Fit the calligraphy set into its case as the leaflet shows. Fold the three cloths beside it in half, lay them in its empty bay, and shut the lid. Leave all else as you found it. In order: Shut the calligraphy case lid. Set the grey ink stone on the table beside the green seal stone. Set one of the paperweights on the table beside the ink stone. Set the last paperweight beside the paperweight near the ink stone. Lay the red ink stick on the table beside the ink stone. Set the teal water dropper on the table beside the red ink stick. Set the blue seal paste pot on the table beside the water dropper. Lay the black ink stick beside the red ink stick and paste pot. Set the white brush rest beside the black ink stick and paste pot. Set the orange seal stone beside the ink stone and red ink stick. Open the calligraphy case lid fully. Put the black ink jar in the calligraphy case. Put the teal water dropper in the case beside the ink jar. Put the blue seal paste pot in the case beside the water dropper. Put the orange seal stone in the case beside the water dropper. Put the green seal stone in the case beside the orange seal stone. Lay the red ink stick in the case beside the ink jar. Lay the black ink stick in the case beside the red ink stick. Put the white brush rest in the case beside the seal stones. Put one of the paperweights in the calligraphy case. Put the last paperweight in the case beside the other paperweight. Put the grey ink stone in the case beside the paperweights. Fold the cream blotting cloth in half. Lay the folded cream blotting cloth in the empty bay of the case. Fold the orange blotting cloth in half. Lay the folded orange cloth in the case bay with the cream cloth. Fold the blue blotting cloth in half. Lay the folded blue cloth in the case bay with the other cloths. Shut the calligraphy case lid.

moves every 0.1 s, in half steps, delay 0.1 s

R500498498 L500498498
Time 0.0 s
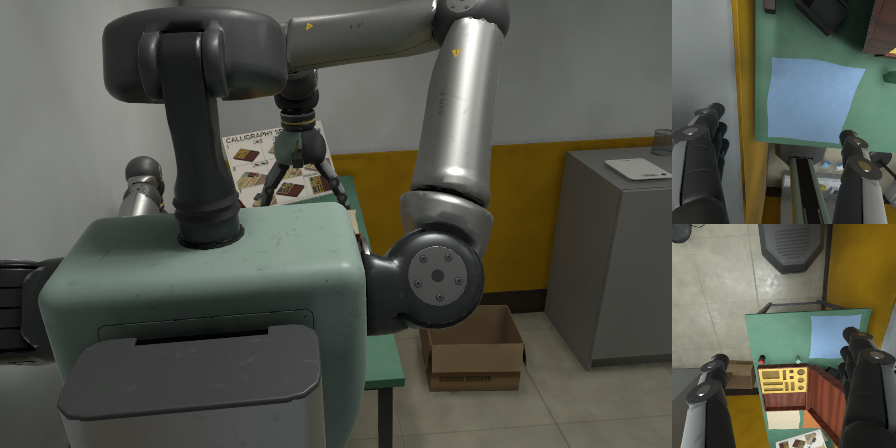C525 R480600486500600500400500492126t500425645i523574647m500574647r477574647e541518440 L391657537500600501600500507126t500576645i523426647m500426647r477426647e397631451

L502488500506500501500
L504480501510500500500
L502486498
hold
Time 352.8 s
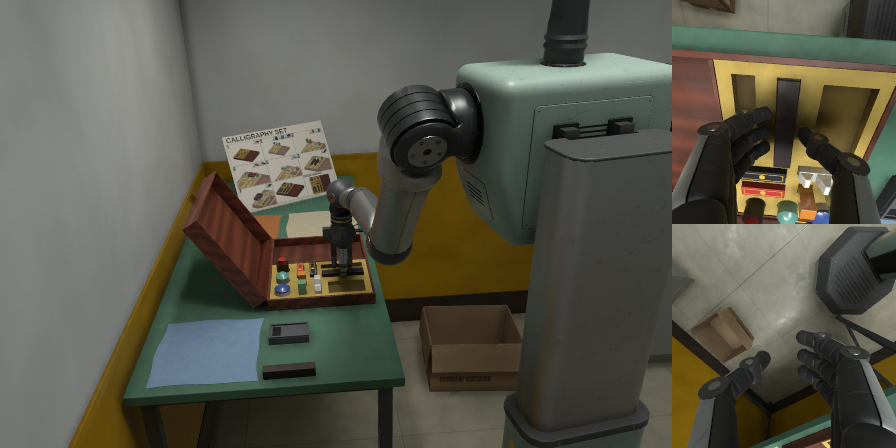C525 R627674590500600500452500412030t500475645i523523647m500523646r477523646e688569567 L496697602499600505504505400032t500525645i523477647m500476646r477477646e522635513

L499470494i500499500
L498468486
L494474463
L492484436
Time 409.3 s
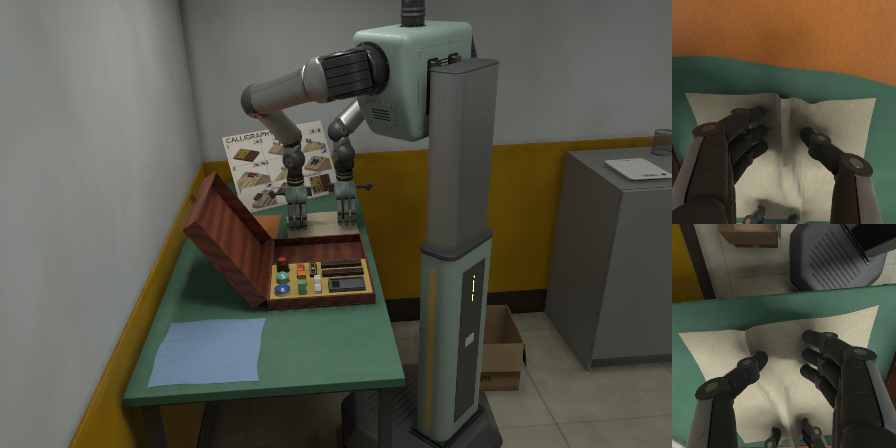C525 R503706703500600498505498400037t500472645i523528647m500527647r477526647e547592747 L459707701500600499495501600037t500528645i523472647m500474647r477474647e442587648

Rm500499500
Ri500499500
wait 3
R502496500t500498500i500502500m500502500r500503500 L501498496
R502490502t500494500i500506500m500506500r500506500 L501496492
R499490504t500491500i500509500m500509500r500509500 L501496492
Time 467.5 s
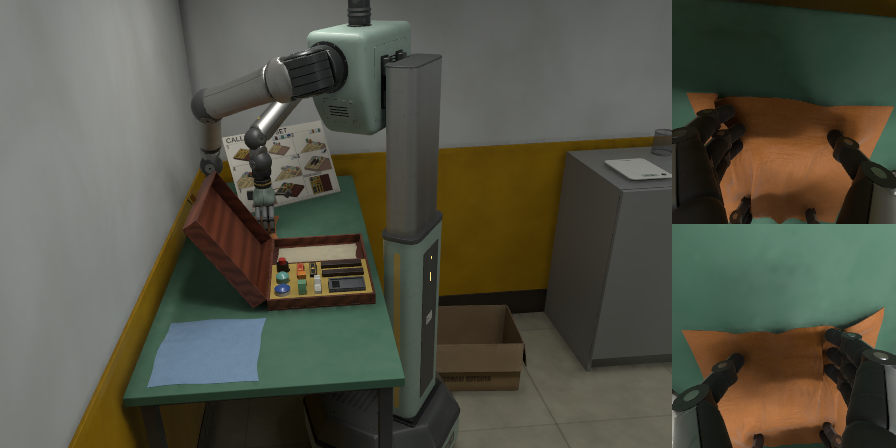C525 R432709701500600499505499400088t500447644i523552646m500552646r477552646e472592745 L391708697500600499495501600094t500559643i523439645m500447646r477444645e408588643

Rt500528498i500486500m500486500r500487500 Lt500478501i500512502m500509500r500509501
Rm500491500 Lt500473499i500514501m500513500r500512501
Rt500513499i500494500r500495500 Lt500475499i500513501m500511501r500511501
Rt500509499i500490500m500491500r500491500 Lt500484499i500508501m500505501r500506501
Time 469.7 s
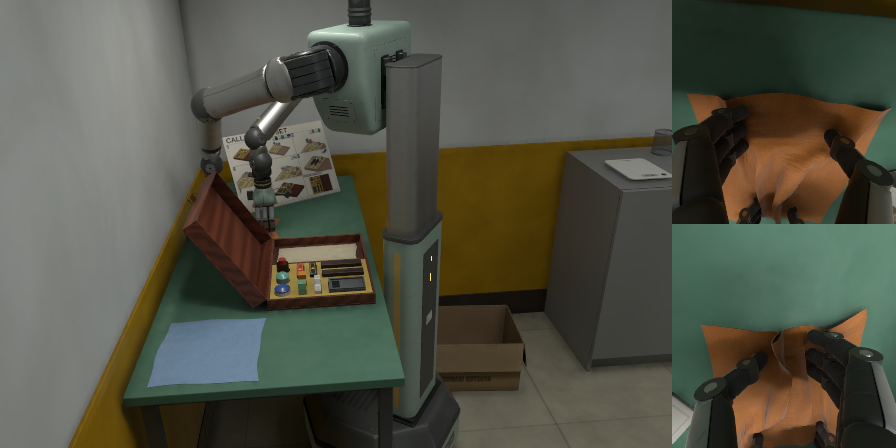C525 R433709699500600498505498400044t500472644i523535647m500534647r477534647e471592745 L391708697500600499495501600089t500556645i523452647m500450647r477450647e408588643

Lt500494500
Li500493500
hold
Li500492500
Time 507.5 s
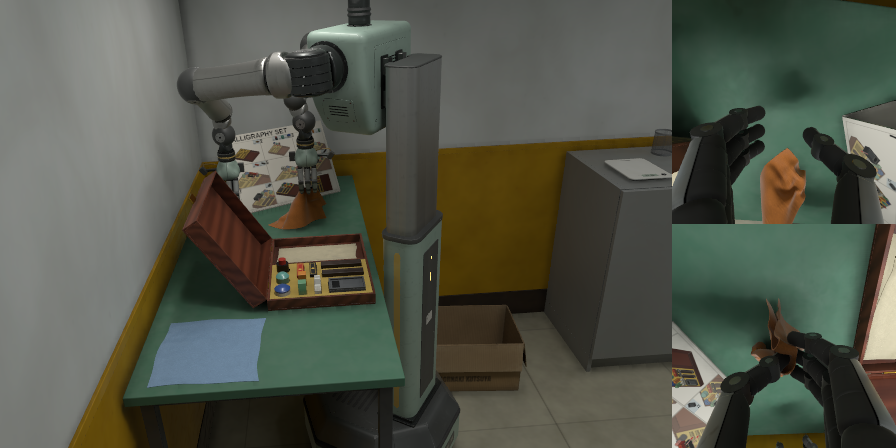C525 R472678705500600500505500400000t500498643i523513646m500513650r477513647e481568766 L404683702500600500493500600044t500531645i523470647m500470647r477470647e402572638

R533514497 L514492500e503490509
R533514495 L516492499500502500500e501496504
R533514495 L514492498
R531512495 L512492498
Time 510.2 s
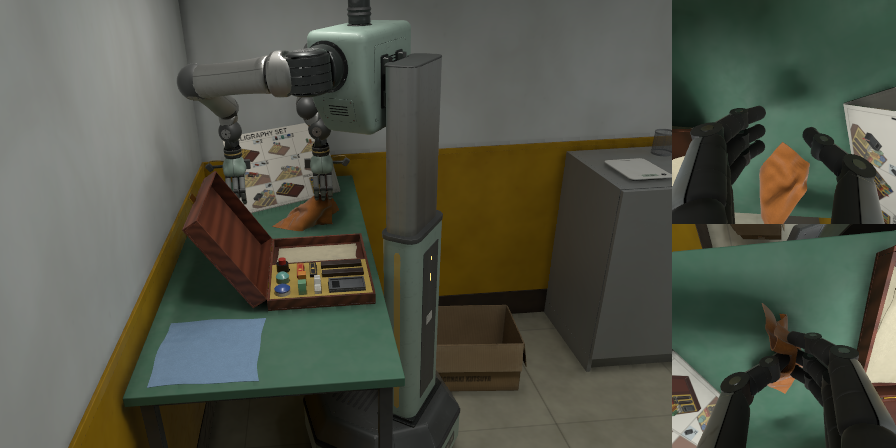C525 R483683704500600500505500400000t500498643i523513646m500513650r477513647e483574767 L410681702500600500492500600040t500530645i523472647m500472647r477472647e402571639

L522504502500486500500t500498500i500501500m500502500r500501500
L530506503500480500500t500493498i500504499m500504499r500504499
L538510502500474500500t500499500i500501500m500501500r500501500
L546514503500468500500t500496499i500503499m500503499r500503499
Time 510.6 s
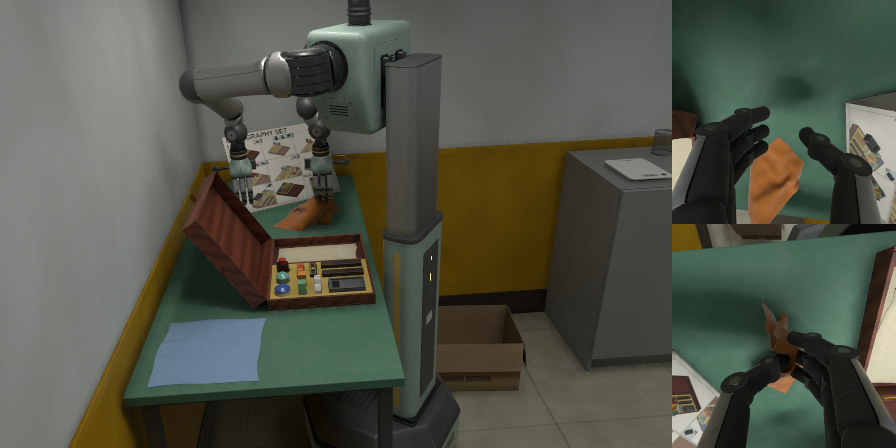C525 R483683704500600500505500400000t500498643i523513646m500513650r477513647e483574767 L415682703501600500480500598032t500525644i523476646m500476647r477475646e403573640

L550514504500466500500t500501501i500499500m500499500r500500501
L552516504500466502500
L552516504500464502500i500499500m500499500
L552516504500464500500
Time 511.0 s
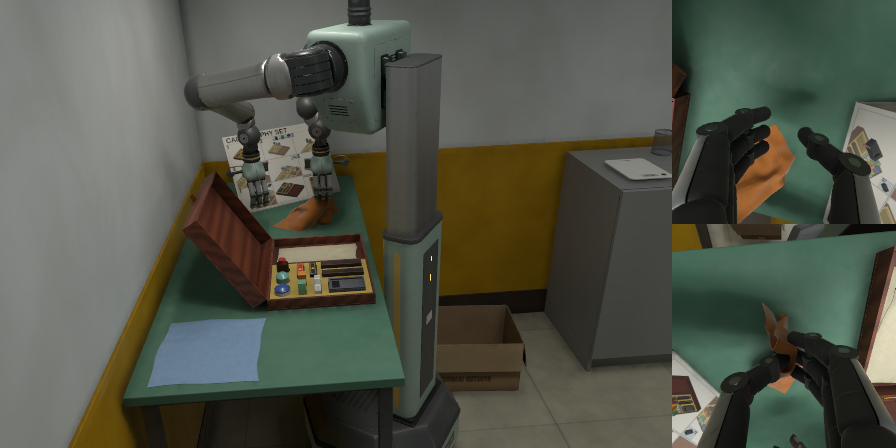C525 R483683704500600500505500400000t500498643i523513646m500513650r477513647e483574767 L425686704500600500455500590032t500526645i523476646m500476646r477476647e405578642

L550516504500464500500r500500499
L548520504500464500500
L548526504500464500500
L542534505498464500500
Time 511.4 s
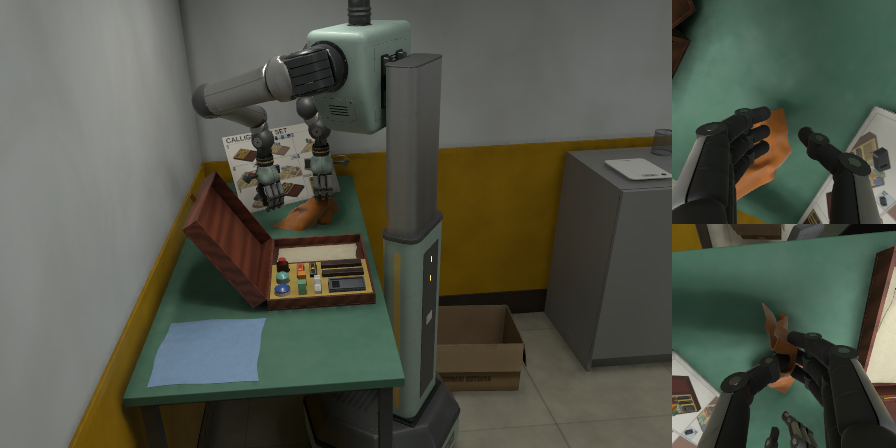C525 R483683704500600500505500400000t500498643i523513646m500513650r477513647e483574767 L436690705500600500433500574032t500526645i523476646m500476646r477476646e409585645

L540538504498466500500
L530532503500472500500
L522522502502480500500
L514514500500488500500
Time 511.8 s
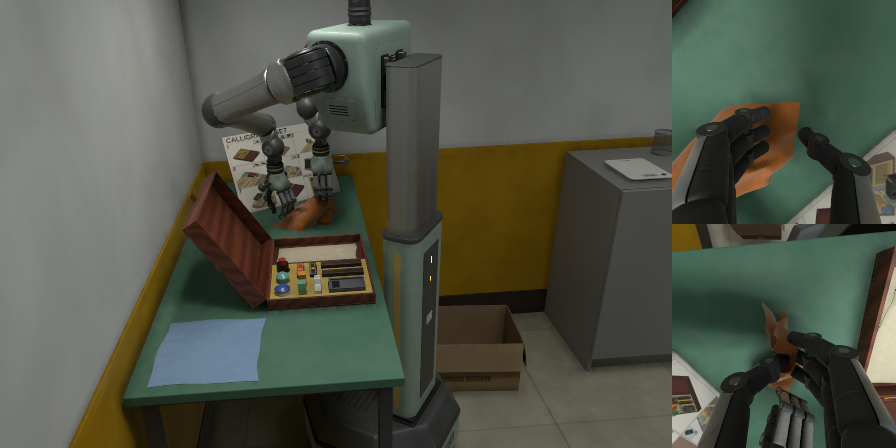C525 R483683704500600500505500400000t500498643i523513646m500513650r477513647e483574767 L443698707500600499417501556032t500526645i523476646m500476646r477476646e414593649

L508508499500492500500
L506506499
L504504499500498500500
L502500498500498500500
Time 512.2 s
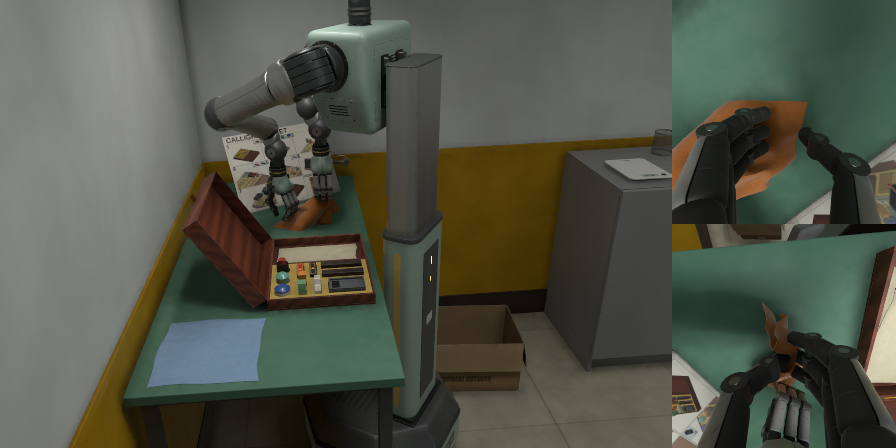C525 R483683704500600500505500400000t500498643i523513646m500513650r477513647e483574767 L445700707501600499414501552032t500526645i523476646m500476646r477476646e415596649

hold
hold
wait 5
L500504498t500497500i500502500m500502500r500503500
L500512498t500496499i500501500m500501500r500501500
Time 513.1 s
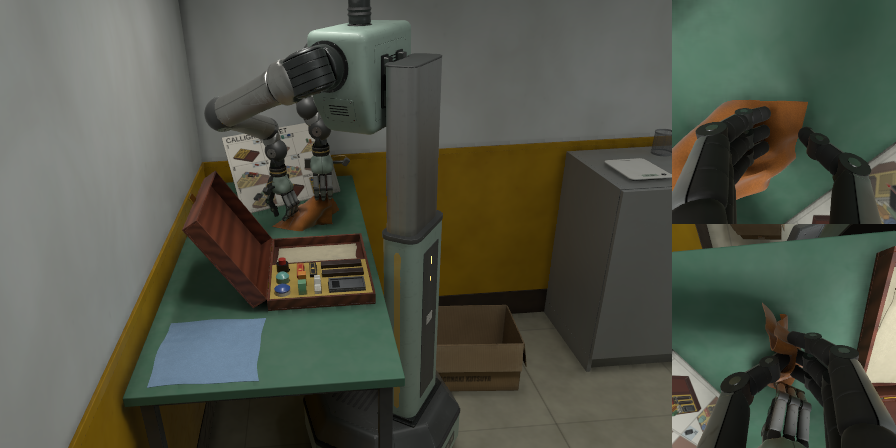C525 R483683704500600500505500400000t500498643i523513646m500513650r477513647e483574767 L445700707501600499414501551032t500526645i523476646m500476646r477476646e415596649

L501518496t500499500
L500520498t500499500
L502522498t500495499i500502500m500503500r500502500
L502520498t500499500i500501500m500501500r500501500
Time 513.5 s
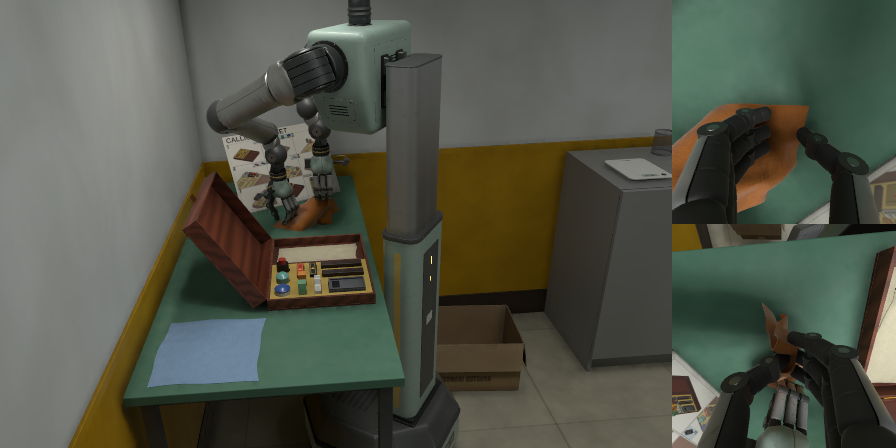C525 R483683704500600500505500400000t500498643i523513646m500513650r477513647e483574767 L445705707501600499414501551029t500524645i523477646m500477646r477477646e416598649

L500516498t500498500
L500508498t500502500
L502504498
Lt500502501
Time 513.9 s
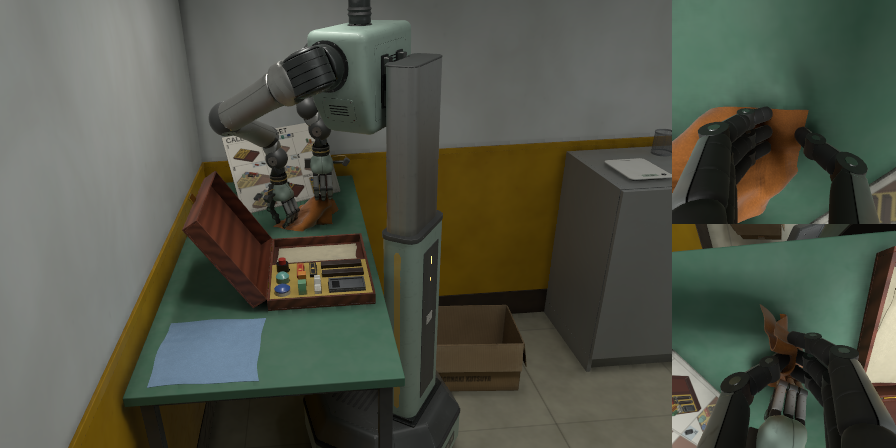C525 R483683704500600500505500400000t500498643i523513646m500513650r477513647e483574767 L445708707501600499414501551025t500522644i523478646m500479646r477478646e418599650

Lt500502501r500500501
L500502498m500499501
Lt500500501i500501501m500500501r500500501
Lt500496500i500504500m500504500r500504500
Lm500504500r500505500
Lt500495500i500505500m500505500r500505500
Lt500495500i500505500r500505500
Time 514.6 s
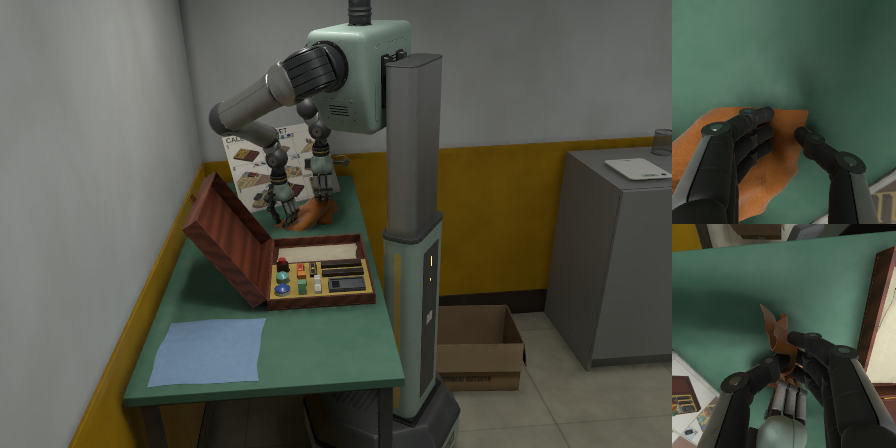C525 R483683704500600500505500400000t500498643i523513646m500513650r477513647e483574767 L445708707501600499414501551021t500520645i523481646m500481646r477481647e418600649

Lt500496500i500505500m500504500r500505500
Lt500495500i500505500m500505500r500506500
Lt500495500i500505500r500506500
Lt500495500i500505500m500505500r500501500
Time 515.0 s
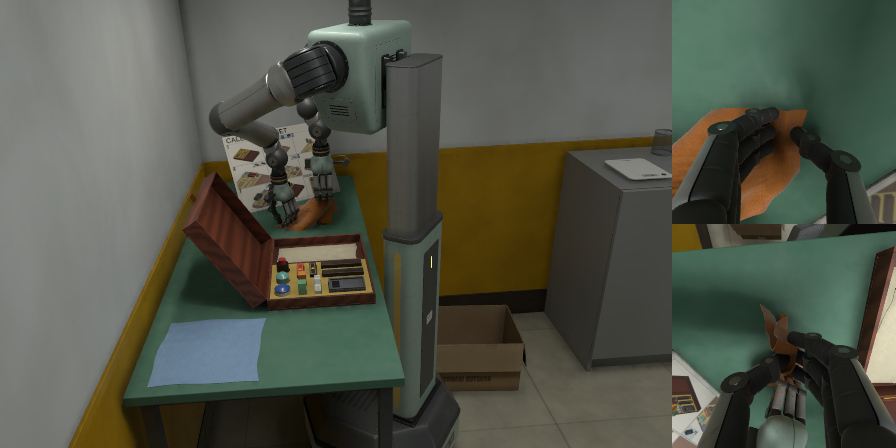C525 R484683704500600500505500400000t500498643i523513646m500513650r477513647e483574767 L445707707501600499414502551013t500515645i523487647m500484647r477484647e418599649

Lt500495500i500505500m500505500
Lt500495500i500505500m500505500
Lt500495500i500505500m500501500
Lt500494500i500505500
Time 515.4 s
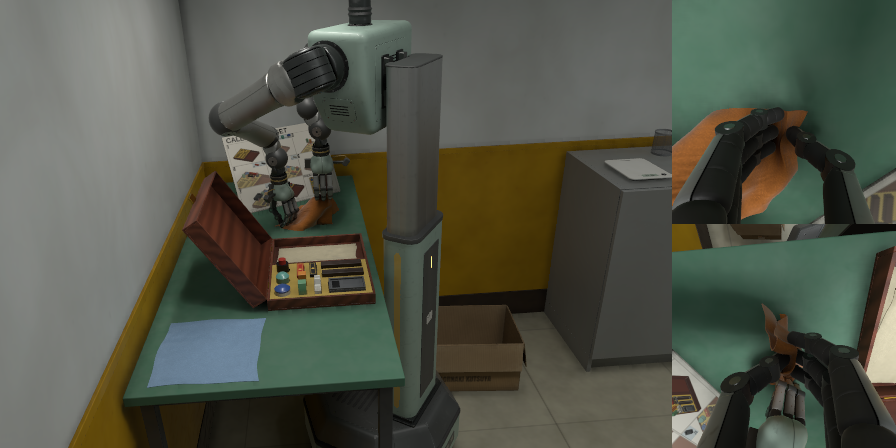C525 R483683704500600500505500400000t500498643i523513646m500513650r477513647e483574767 L445707707501600499414502551007t500511645i523492647m500486647r477484647e418599649

Lt500494500i500506500
Lt500499499i500506499
Lt500491496i500504498m500507498r500506498
Lt500483491i500507496m500511496r500510497
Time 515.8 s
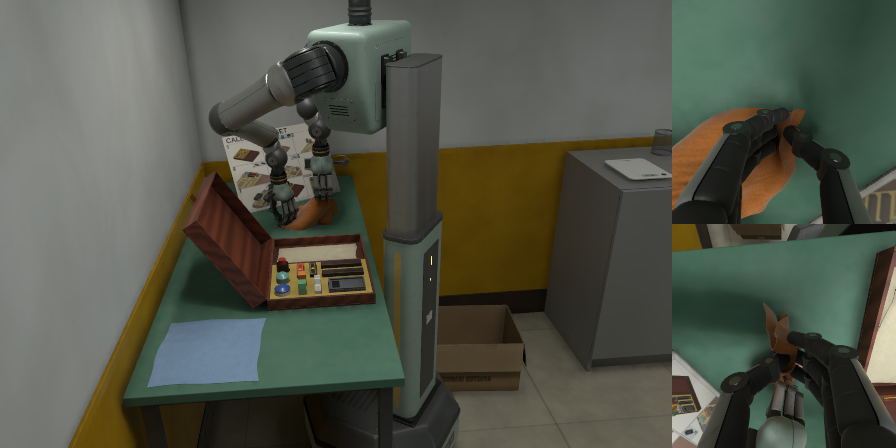C525 R483683704500600500505500400000t500498643i523513646m500513650r477513647e483574767 L445707707501600499414501551006t500509646i523498647m500485647r477484647e418599650

Lt500478488i500509495m500514495r500513496
hold
hold
hold
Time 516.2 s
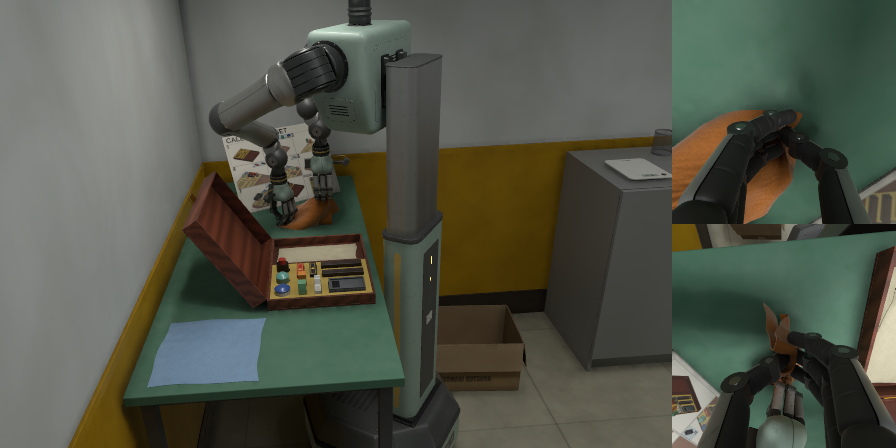C525 R483683704500600500505500400000t500498643i523513646m500513650r477513647e483574767 L445708707501600499414501551000t500503643i523505642m500486646r477495644e418599650

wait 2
L503498496
L503492496
L500484498
L500476498i500501500m500515495
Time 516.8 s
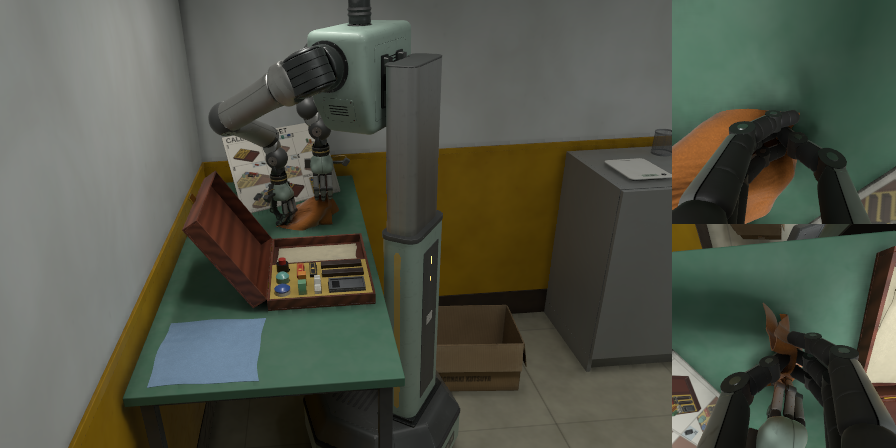C525 R483683704500600500505500400000t500498643i523513646m500513650r477513647e483574767 L445707707501600499414501551000t500501643i523507642m500486647r477497643e418599649

L503476496
L507480493
L507486493t500485491
L505490495
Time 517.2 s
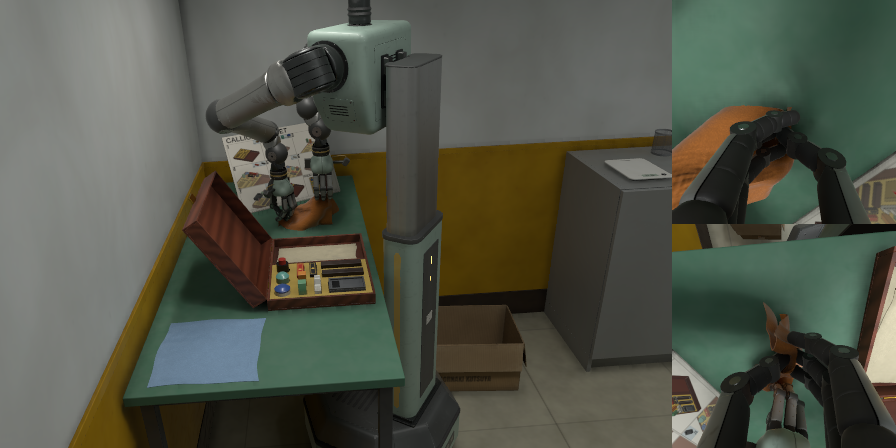C525 R483683704500600500505500400000t500498643i523513646m500513650r477513647e483574767 L445702707501600499414501551000t500501643i523508642m500485647r477497643e416597649

hold
hold
hold
Li500494501r500490503
hold
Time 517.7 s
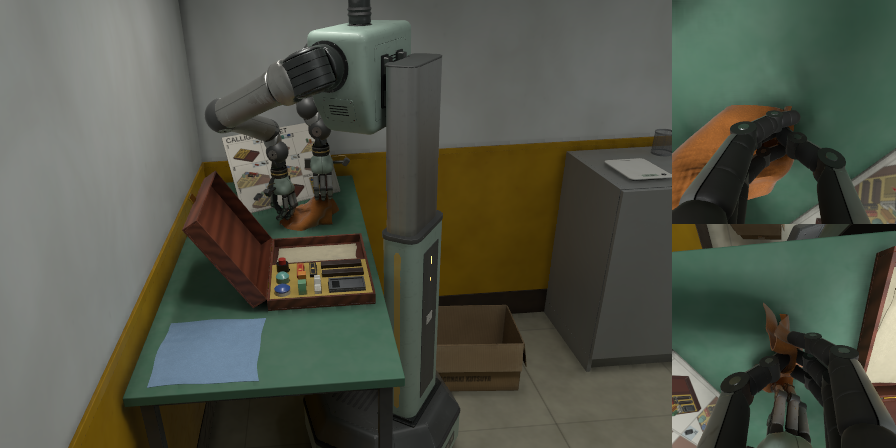C525 R483683704500600500505500400000t500498643i523513646m500513650r477513647e483574767 L446701706501600499414501551000t500500642i523508642m500485647r477497643e416597649

Li500494501r500490503
Li500493502
Li500492502
Li500492502
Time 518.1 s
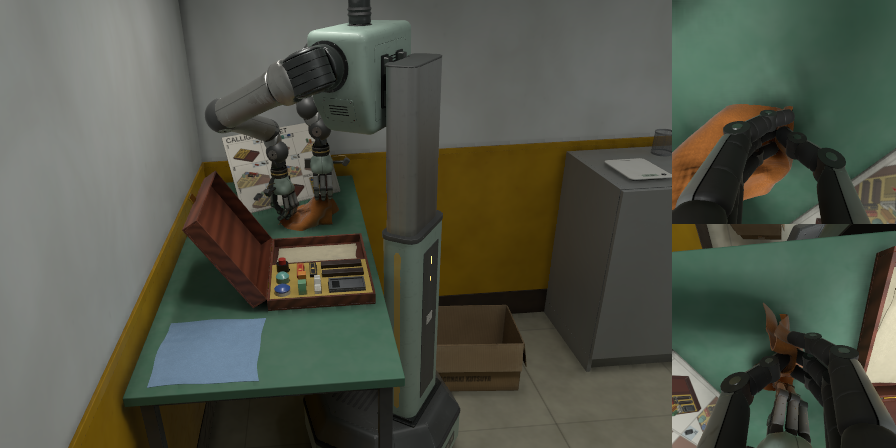C525 R483683704500600500505500400000t500498643i523513646m500513650r477513647e483574767 L446701706501600499414501551000t500500642i523500643m500485647r477487646e416597649

Li500492502
Li500491502
Li500492502
hold
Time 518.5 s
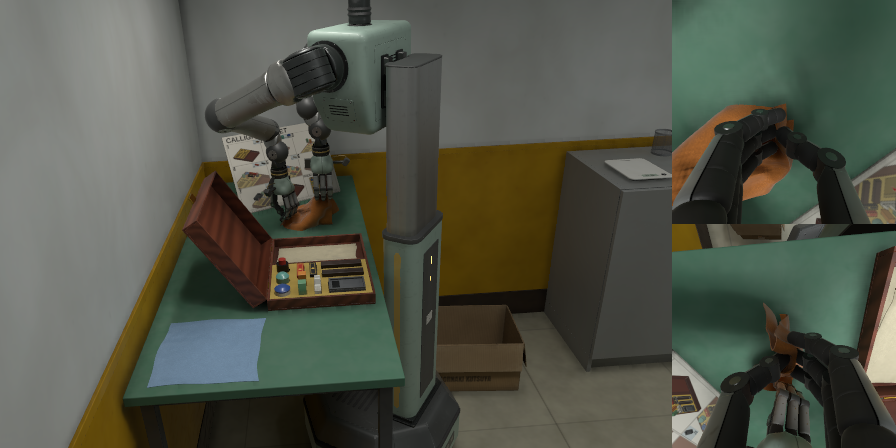C525 R483683704500600500505500400000t500498643i523513646m500513650r477513647e483574767 L446701706501600499414501551000t500500642i523490646m500485647r477486646e416597649

hold
hold
hold
L502494498500502500500
L502488498500504500500
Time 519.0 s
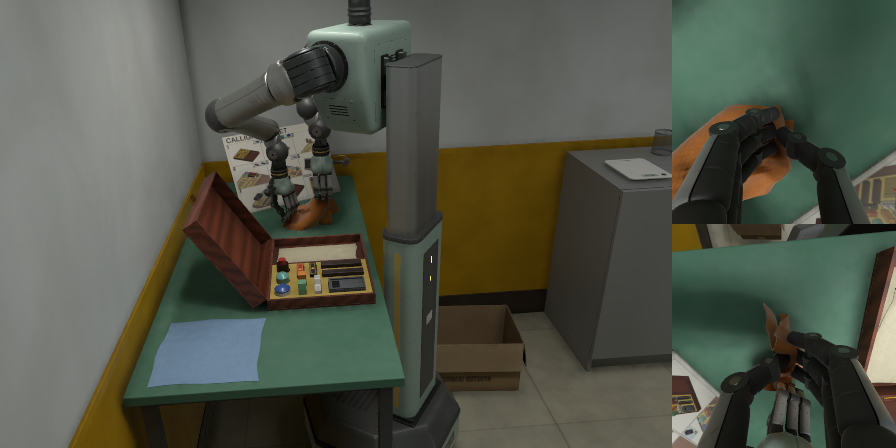C525 R483683704500600500505500400000t500498643i523513646m500513650r477513647e483574767 L446701706501600499414501552000t500500642i523486647m500485647r477486646e415597649

L500480498502506500500
L500476498502510500500
L501468496500512500500
L501462496500514500500
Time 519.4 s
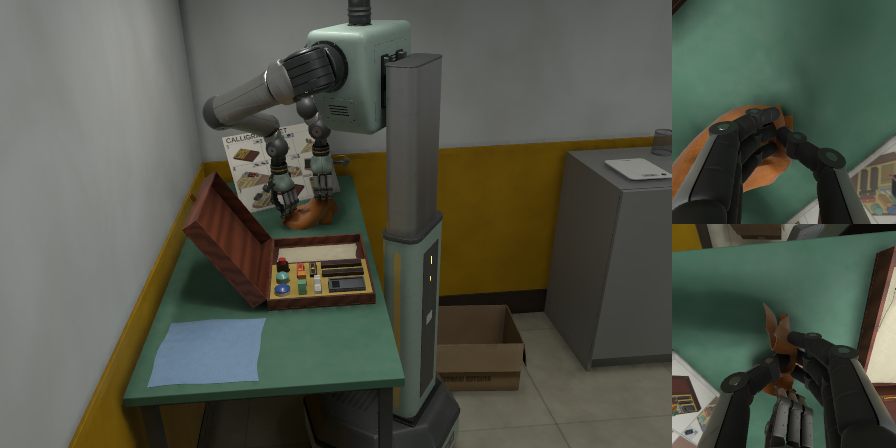C525 R483683704500600500505500400000t500498643i523513646m500513650r477513647e483574767 L446697706500600500417500556000t500500642i523486647m500485647r477486646e414595648

L499460496500516500500
L499460496500518500500e489468504
L496460497500518500500e489464506
L496464497500518500500e489458506
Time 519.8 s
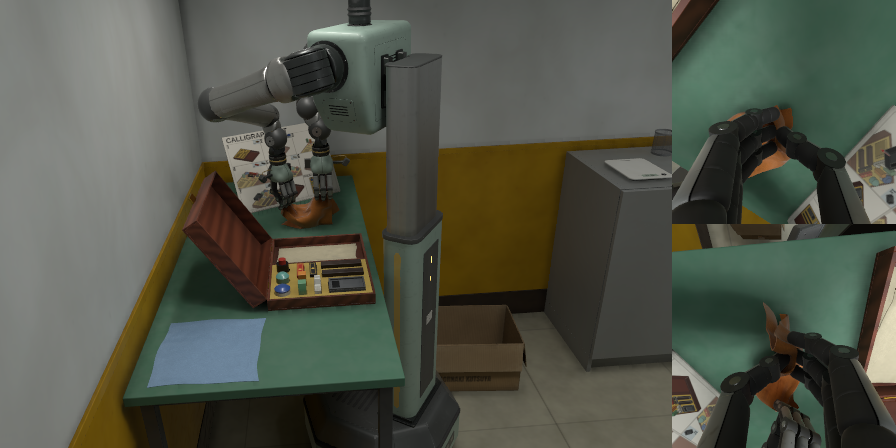C525 R483683704500600500505500400000t500498643i523513646m500513650r477513647e483574767 L445687706500600500426500567000t500500642i523486647m500485647r477486646e411587649

L496464497500518500500e491452509
L498464498500516500500e493458507
L499466496500516500500e494472501
L497464495500518500500
